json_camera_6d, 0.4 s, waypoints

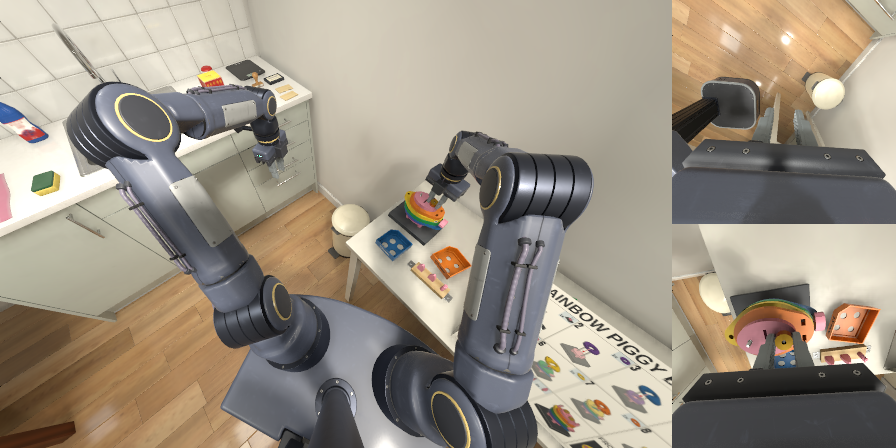R 329 -73 746, 0 53 85, 60 68 -42, 24. L -190 -175 735, 0 53 85, 37 -79 50, 29. Base. Camera 749, 0 -53 -85
{"right": {"position": [0.329, -0.073, 0.746], "rotation": [0.799, -0.507, 0.322, 0.601, 0.678, -0.423], "gripper": 0.024}, "left": {"position": [-0.190, -0.175, 0.735], "rotation": [-0.930, -0.310, 0.196, 0.367, -0.787, 0.497], "gripper": 0.029}, "base": [0.000, 0.000, 0.000]}

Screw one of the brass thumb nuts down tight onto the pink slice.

{"right": {"position": [0.329, -0.073, 0.747], "rotation": [0.952, 0.260, -0.159, -0.305, 0.807, -0.505], "gripper": 0.000}, "left": {"position": [-0.189, -0.175, 0.735], "rotation": [-0.930, -0.310, 0.196, 0.367, -0.786, 0.497], "gripper": 0.029}, "base": [0.000, 0.000, 0.000]}
